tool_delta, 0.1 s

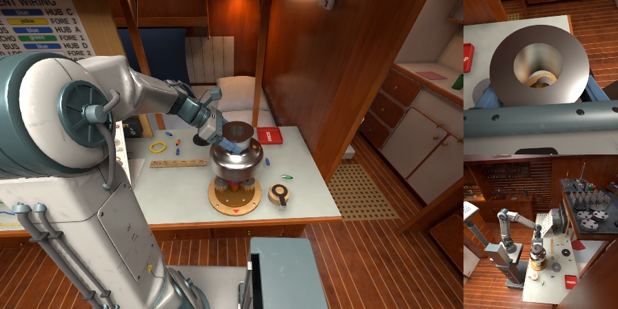R 13 383 474, 76 65 3, 4 0 -100, 83. Base. Head -89 43. Camera 653, 0 68 73, 100 0 0

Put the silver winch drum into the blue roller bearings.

R475501517500501500490 B500500500
